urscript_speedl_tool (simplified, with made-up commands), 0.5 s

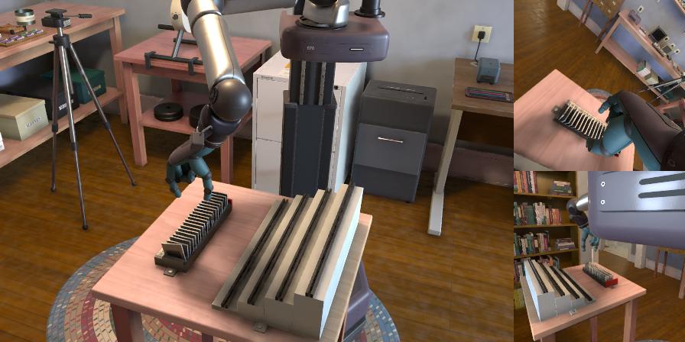R -128 565 860, 12 99 -4, -93 12 35, 36, tips 15 12 124, 15 82 126, 7 44 74, -10 40 66, -22 39 60. Base. Camera 720, 1 51 86, 100 -2 0

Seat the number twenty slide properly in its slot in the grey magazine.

speedl(in_tool([0.085, 0.060, 0.103, 0.16, 0.00, 0.00]), a=5)
rq_move(159)
set_thumb([0.000, 0.000, 0.000])
set_index([0.000, 0.000, 0.000])
set_middle([0.000, 0.000, 0.000])
set_ring([0.000, 0.000, 0.000])
set_little([0.000, 0.000, 0.000])
set_base([0.000, 0.000, 0.000])
